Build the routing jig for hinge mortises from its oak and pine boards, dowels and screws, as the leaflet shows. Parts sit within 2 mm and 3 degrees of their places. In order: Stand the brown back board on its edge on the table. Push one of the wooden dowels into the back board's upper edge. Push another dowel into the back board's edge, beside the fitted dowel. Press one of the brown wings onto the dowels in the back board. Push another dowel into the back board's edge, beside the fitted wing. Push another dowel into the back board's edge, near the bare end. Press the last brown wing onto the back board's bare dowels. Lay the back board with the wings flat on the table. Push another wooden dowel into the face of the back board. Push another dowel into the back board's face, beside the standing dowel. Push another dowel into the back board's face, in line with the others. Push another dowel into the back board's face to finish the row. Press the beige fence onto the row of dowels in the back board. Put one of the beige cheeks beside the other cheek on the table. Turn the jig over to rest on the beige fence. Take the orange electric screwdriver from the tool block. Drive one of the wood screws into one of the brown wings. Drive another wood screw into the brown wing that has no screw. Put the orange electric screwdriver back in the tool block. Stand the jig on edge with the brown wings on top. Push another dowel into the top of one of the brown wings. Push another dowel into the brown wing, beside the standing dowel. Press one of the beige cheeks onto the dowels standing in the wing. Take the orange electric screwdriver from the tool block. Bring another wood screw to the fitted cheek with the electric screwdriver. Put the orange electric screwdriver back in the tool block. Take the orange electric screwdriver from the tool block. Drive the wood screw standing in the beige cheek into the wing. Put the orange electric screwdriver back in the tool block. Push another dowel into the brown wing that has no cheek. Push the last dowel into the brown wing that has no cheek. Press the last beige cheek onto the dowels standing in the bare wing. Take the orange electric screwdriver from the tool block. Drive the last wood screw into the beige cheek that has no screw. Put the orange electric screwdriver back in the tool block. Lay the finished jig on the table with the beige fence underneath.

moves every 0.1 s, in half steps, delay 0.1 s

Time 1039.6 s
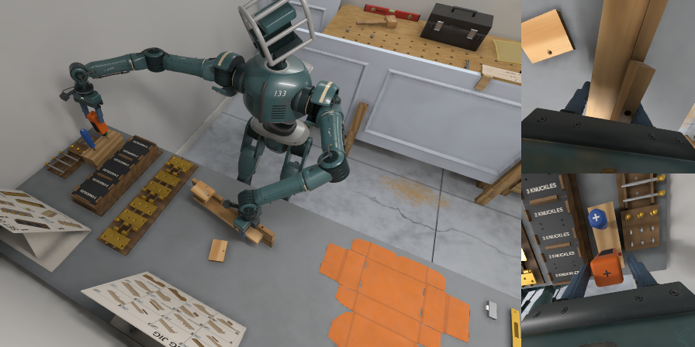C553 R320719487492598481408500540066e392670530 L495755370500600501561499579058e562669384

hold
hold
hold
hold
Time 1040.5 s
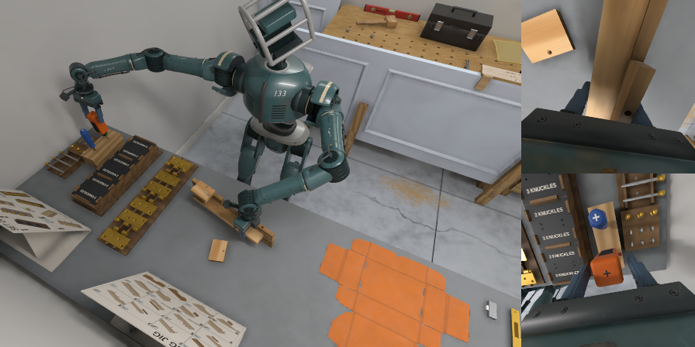C553 R320719487492598481408500540066e392670530 L495755370500600501561499579058e562669384

hold
hold
hold
R500472500
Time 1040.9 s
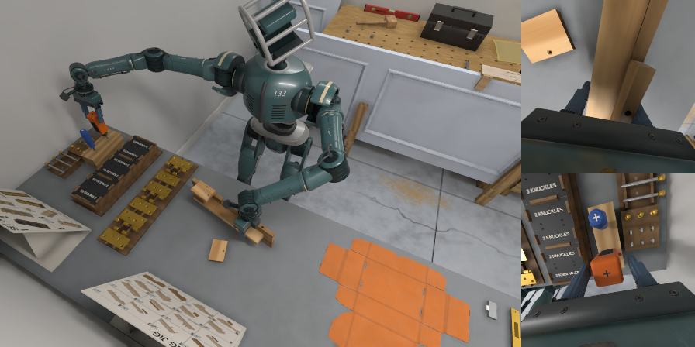C553 R320718487492598481408500540066e392670530 L495755370500600501561499579058e562669384

R500444500502498501500
R501434498501494503500
R503440497503486503460
R513446490505474504460
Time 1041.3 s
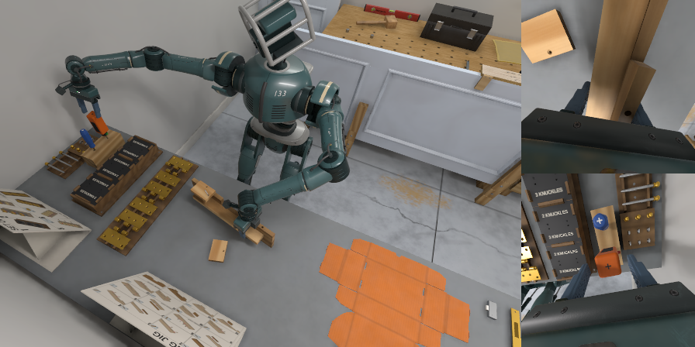C553 R320709487491598481407499538066e392668529 L495755370500600501561499579058e562669384

R528454480507460505460
R552476466509446508467
R573496453510436511500
R586508444510428511500
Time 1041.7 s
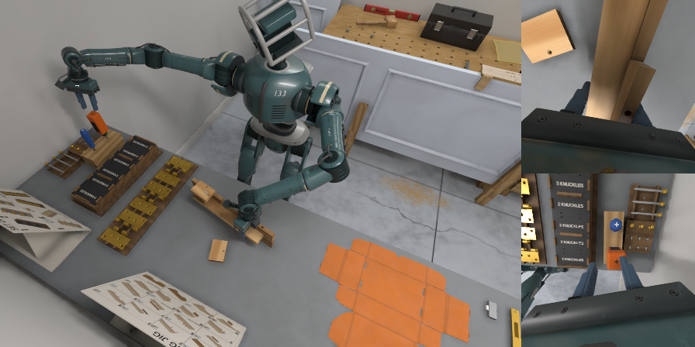C553 R326700483492598483401493511035e392666530 L495755370500600501561499579058e562669384

R592514440511424509500
R595516437512422507500
R594516439512422507500
R594516439512422507500e499496493
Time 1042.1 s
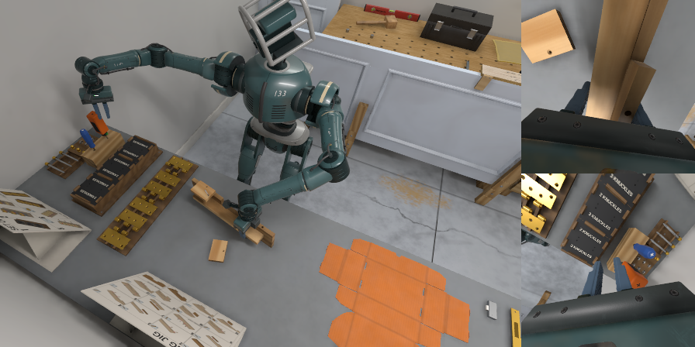C553 R345702471491599487410487458020e393669536 L495755370500600501561499579058e562669384

R595516437511420505500e497488486
R595514437511422505500
R592516440511424505500
R595516437511422505500
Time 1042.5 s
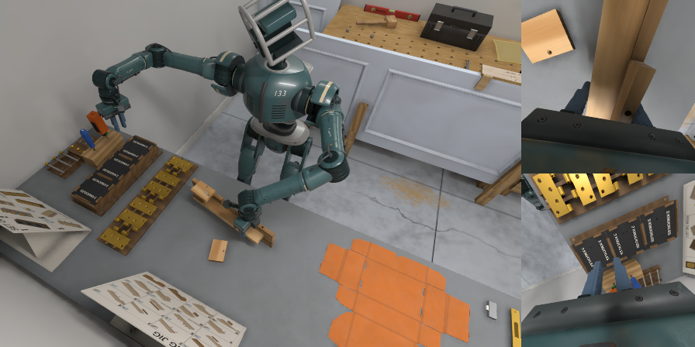C553 R365705459492599491449488415020e393667533 L495755370500600501561499579058e562669384

R595514437512422503500
R592514440510422502500
R592516440510422502500e497480437
R593514438510422502500
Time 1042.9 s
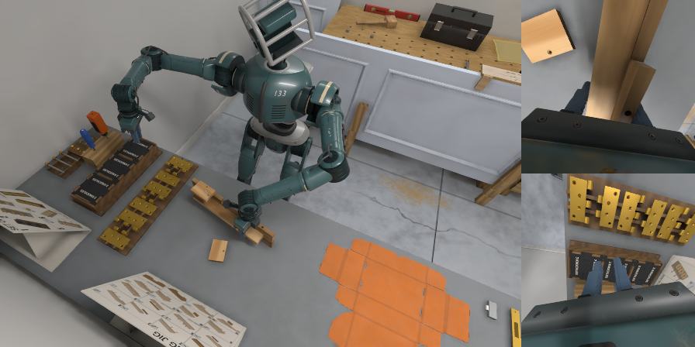C553 R385709446493600495504495400020e391665523 L495755370500600501561499579058e562669384

R593512438510424502500
R594514439511422500500
R592514440512422498500
R593514438512422498500
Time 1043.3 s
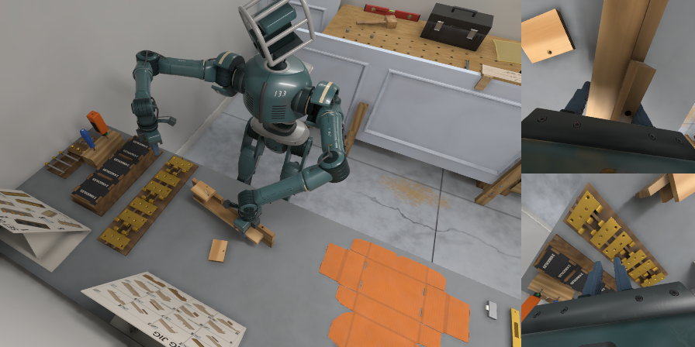C553 R402711435493600498551502414020e392661507 L495755370500600501561499579058e562669384

R592514440510422498500e525488408
R594514439510422498500
R592514440510424498500
R594516439511422496500
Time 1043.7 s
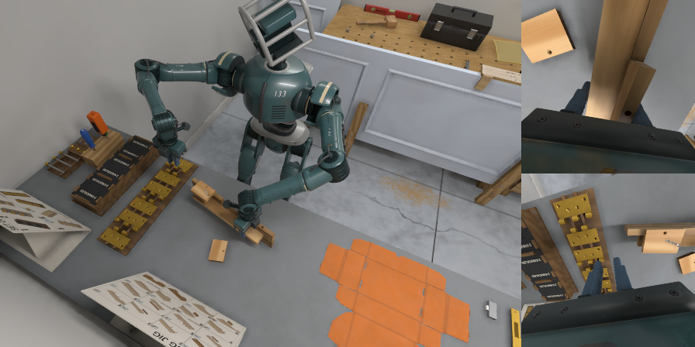C553 R424715420493600503593507463020e397659487 L495755370500600501561499579058e562669384

R592514440509424495500
R588520444509426493500
R576526450507432494500
R553538464507442494500
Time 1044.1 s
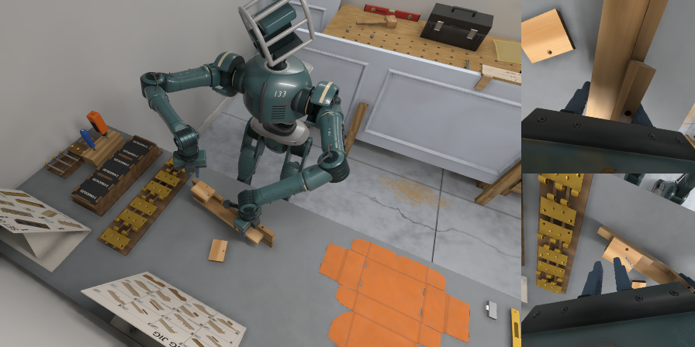C553 R444718408494600507598505519020e407661468 L495755370500600501561499579058e562669384

R531546479504454495500
R513546490503470497500
R503538497501482498500
R500522500
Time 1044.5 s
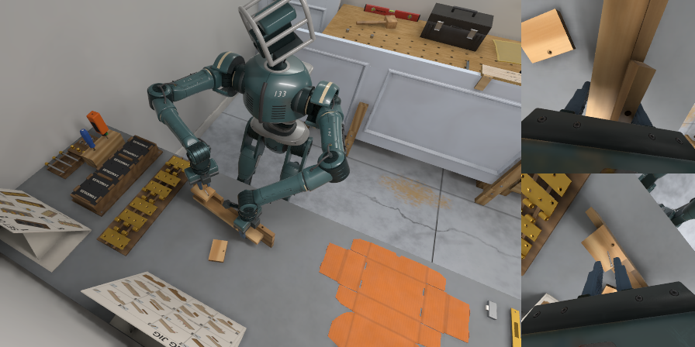C553 R452727403494599509586500551020e413666460 L495755370500600501561499579058e562669384

hold
R500500500
hold
hold
hold
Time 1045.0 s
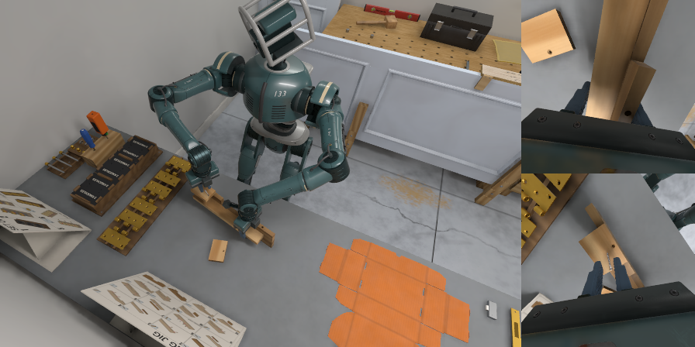C553 R452730403495599509584500554020e413667460 L495755370500600501561499579058e562669384

hold
hold
R503514497497502497496
R504528495495502496500
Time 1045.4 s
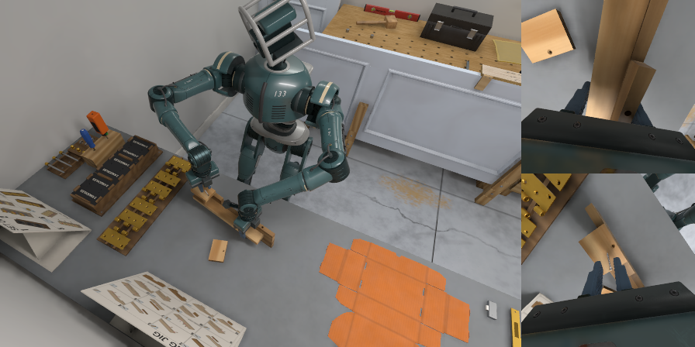C553 R452730403495599509584500554020e413667460 L495755370500600500561499579058e562669384

R503532497495502496500
R503524499
R501516498
R500510500e500500500
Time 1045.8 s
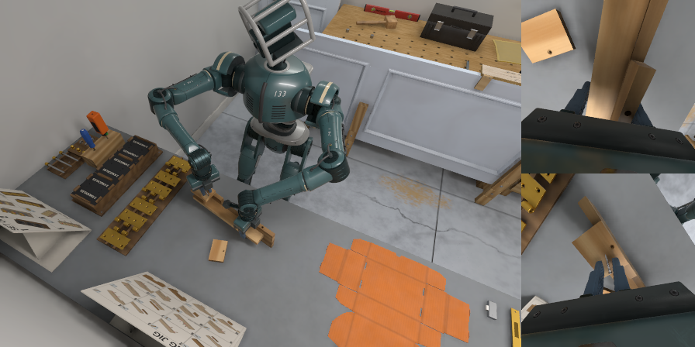C553 R453735402497600506585499552016e412670460 L495755370500600501561499579058e562669384

R500504500e500496500
Re499494502
hold
hold
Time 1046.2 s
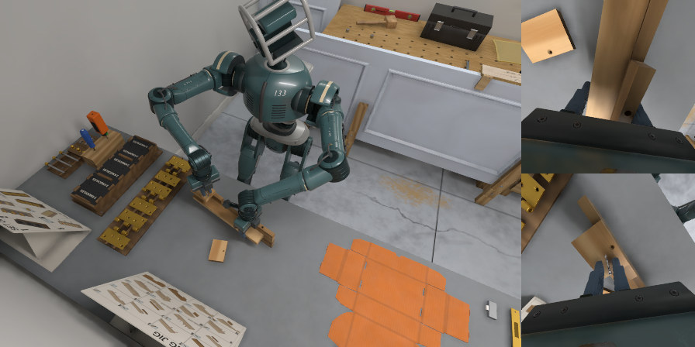C553 R453736402498600506585499552016e412670460 L495755370500600500561500579058e562669384

hold
hold
R500502500500500500484
hold
hold
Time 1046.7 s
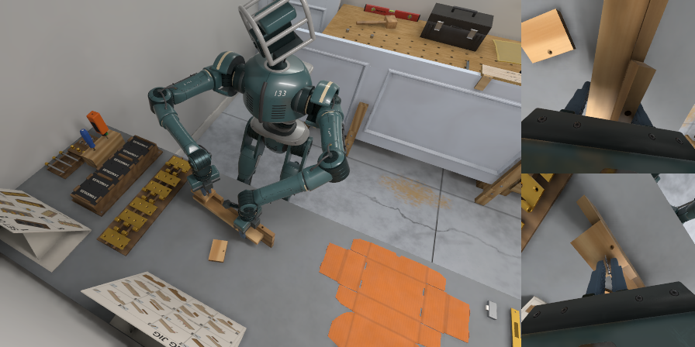C553 R453736402498600506585499552007e412670460 L495755370500600501561499579058e562669384

hold
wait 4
R500490500
R500478500
R500468500
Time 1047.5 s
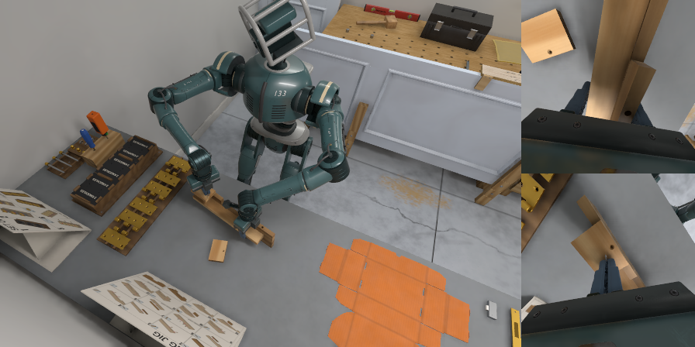C553 R453736402498600506585499552002e412669460 L495755370500600501561499579058e562669384

R500470500
R500482500
R500494500
hold
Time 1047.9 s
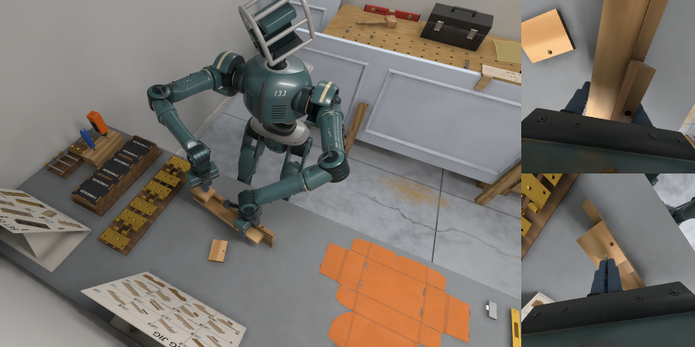C553 R453730402498600506585499552002e412667461 L495755370500600500561500579058e562669384

hold
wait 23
R502490501500498496500
R503480499498494488500
R504476502497488477500
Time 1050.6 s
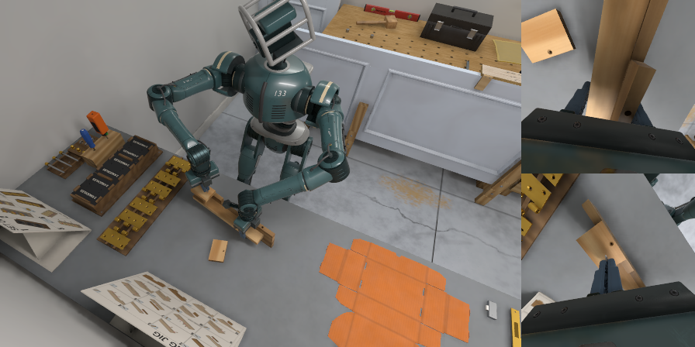C553 R453729402499600506585498553002e412667461 L495755370500600501561499579058e562669384

R505480504495482467500
R506488511490476458500
R504492517486472452500
R501496522483472449500
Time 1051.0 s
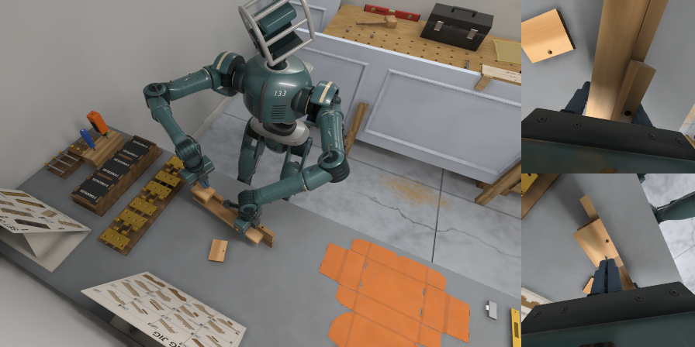C553 R454725403520598502575483563002e406670467 L495755370500600501561499579058e562669384

R501500522481474448500
R501504522479474449500
R499504522476476450500
R499502522471478450500
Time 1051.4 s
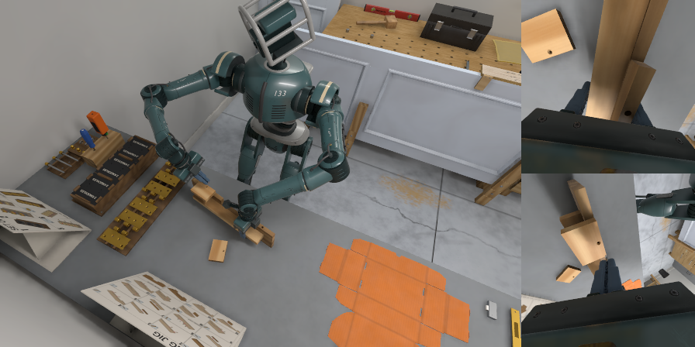C553 R454724407550586498555470578002e399681480 L495755370500600501561499579058e562669384

R499500522469480451500
R499500522468482453500
R498502521466482453500
R498504519464486452500
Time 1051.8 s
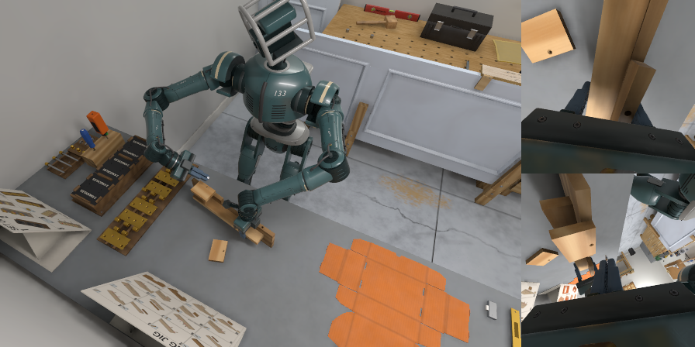C553 R454725412580559491529474592002e396692491 L495755370500600501561499579058e562669384

R500508515464488452500
R500510511466492459500
R500510504471496466500
R502512501480498476500
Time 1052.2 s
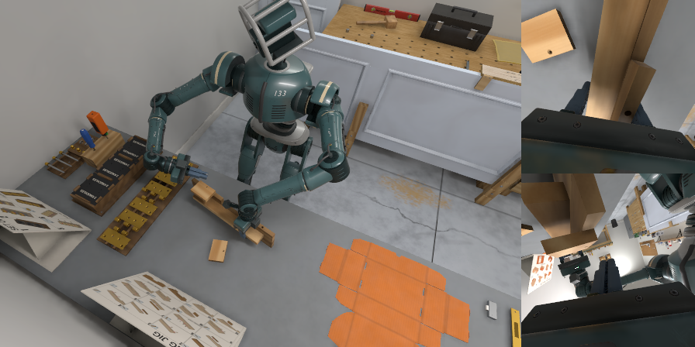C553 R453726415596526488515491598002e398704497 L495755370500600501561499579058e562669384

R502516501487498484500
hold
R502504501
hold
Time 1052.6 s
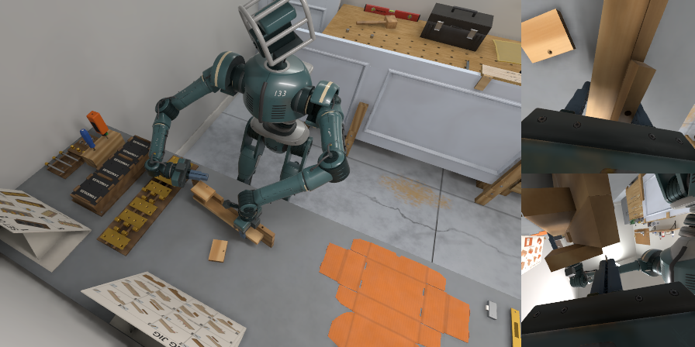C553 R453728416598512487513499599002e401710497 L495755370500600501561499579058e562669384

hold
hold
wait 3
R495496481e502494479
R490496463e508494462
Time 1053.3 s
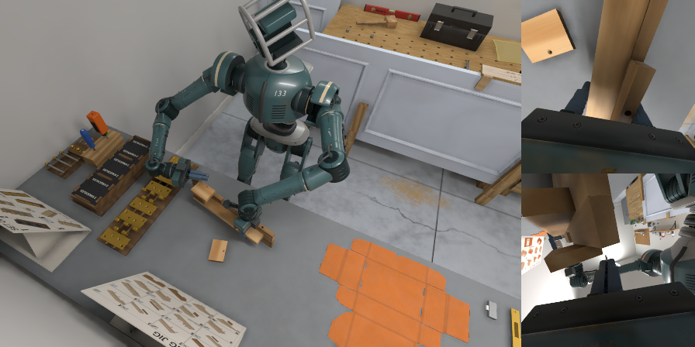C553 R453728416598512487513499599002e401710497 L495755370500600501561499579058e562669384

R493504466e512502464
R495516481e510506478
R498512490e505504489
R500506496e502502494
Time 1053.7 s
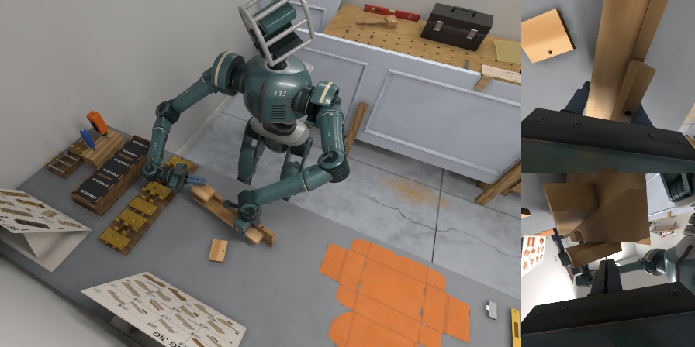C553 R452729410598512487513499599002e403710490 L495755370500600501561499579058e562669384

R500504500e501500498
R500506500
R500506500
R500508500501500498500
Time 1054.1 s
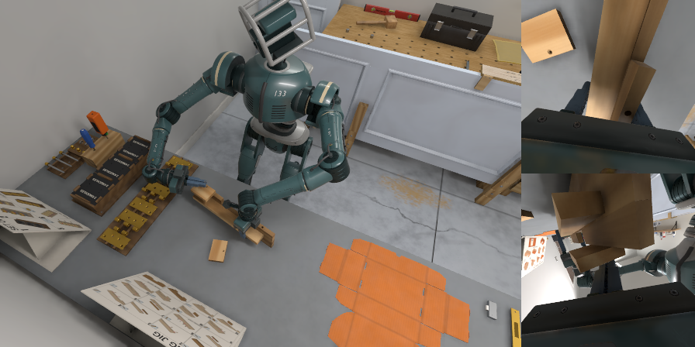C553 R451731409598512487513499599002e403710490 L495755370500600501561499579058e562669384

R500508500
R500506500
R500504500
R500506500
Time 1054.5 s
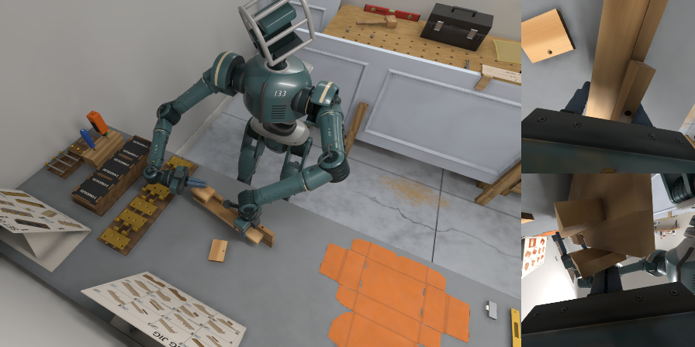C553 R451732409599511487513499599002e404711489 L495755370500600501561499579058e562669384

hold
hold
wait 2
R500504500
R500504500499500502518
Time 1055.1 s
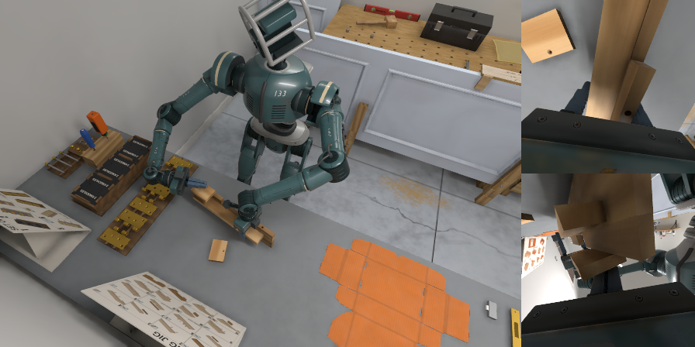C553 R452733409599511487513499599002e404711489 L495755370500600501561499579058e562669384

hold
hold
hold
hold
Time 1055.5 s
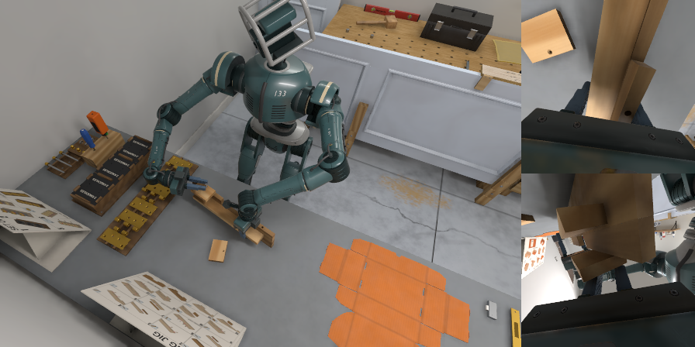C553 R452733409598512487513500599020e404711489 L495755370500600501561499579058e562669384

hold
hold
hold
hold
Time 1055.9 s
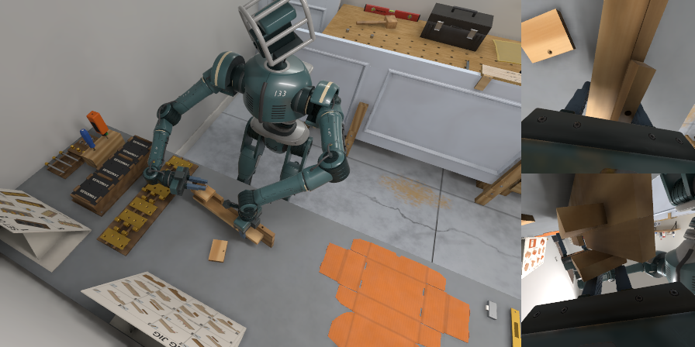C553 R452733409598512487513500599020e404711489 L495755370500600501561499579058e562669384

R493474501500500500540
R486450503503500499540
R484448502510502502540
R486460503520504504536
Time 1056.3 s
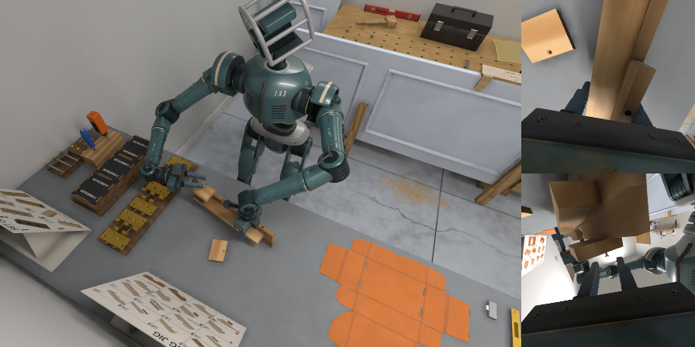C553 R450728409598512487513499599030e403709490 L495755370500600501561499579058e562669384

R480464506533508505500
R470462513545512507500
R454466526560516508500
R440472537568520510500
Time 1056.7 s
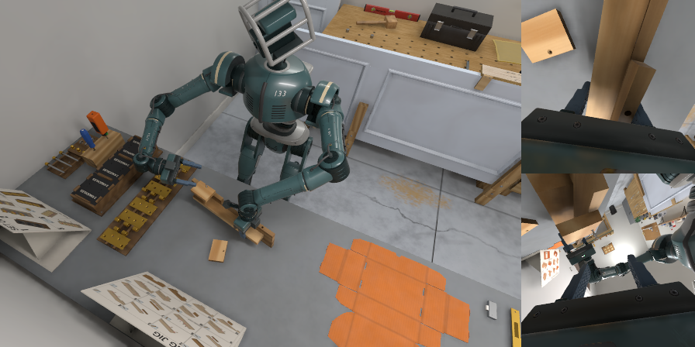C553 R445719411597520485521472594066e398702493 L495755370500600501561499579058e562669384

R427478547577528509500
R420482553583532510500
R416486553585536511500e481440553
R415486555583542510500 L500500500
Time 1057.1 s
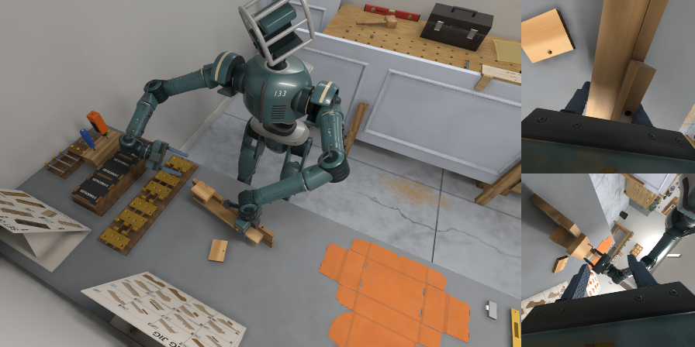C553 R431715420592535482538434565066e393691504 L495755370500600501561499579058e562669384

R415484555578546510500
R415484555577548509500
R416486553575552509500
R413486554573558508500
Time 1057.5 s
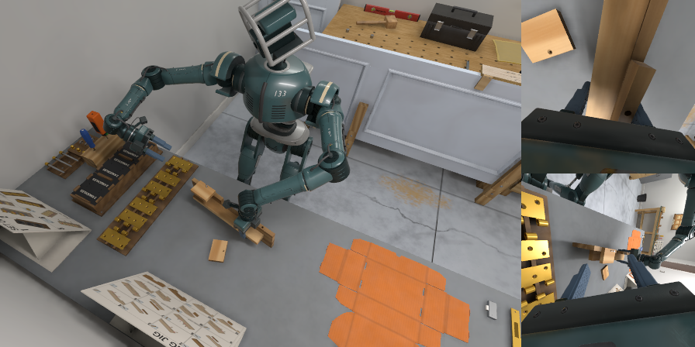C553 R411711433581555479555417496066e390681514 L495755370500600500561500579058e562669384

R415484555569560506500
R415482555567562507500
R413484554565566506500
R413484554560570507500
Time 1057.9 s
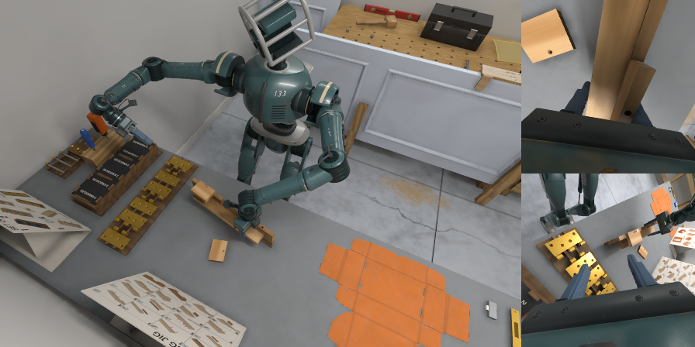C553 R393708444568570477543437435066e390676522 L495755370500600500561500579058e562669384

R412484556558572508500
R414482556554574506500
R412482556550578506500
R412482556547580507500
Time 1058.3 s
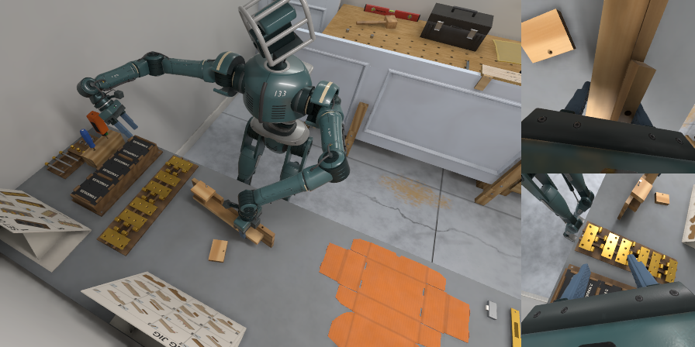C553 R374704456552582477500472404066e391673526 L495755370500600500561500579058e562669384

R415482555542580508500
R413482554539584506500e503480503
R412482556534586506500
R413480554529586508500
